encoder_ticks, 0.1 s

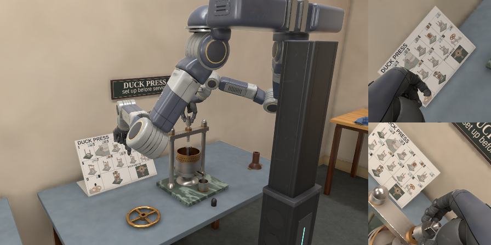R joints 41 39 -78 98 22 -70 31, 510 -82 363, 1 2 -100, 96 28 1, 22, tips 15 27 124, 24 63 125, 6 64 125, -11 43 56, -22 42 51. L joints 76 38 -90 90 41 -53 -4, 500 262 288, 0 0 -100, -95 30 0, 31, tips 15 -15 124, 15 -78 125, 7 -44 74, -10 -40 66, -21 -40 59. Torso joints 835. Base. Camera -518 770 740, 75 -60 -28, -62 -78 2
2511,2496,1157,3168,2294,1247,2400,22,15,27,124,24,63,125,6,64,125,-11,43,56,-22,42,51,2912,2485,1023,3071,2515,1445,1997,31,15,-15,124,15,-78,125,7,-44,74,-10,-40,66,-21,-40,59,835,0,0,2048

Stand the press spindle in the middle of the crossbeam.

2494,2499,1163,3168,2277,1220,2425,7,18,51,116,21,51,121,6,54,120,-11,44,55,-21,42,51,2912,2485,1023,3072,2515,1445,1998,31,15,-15,125,15,-79,125,7,-43,73,-10,-40,65,-21,-40,59,835,0,0,2048
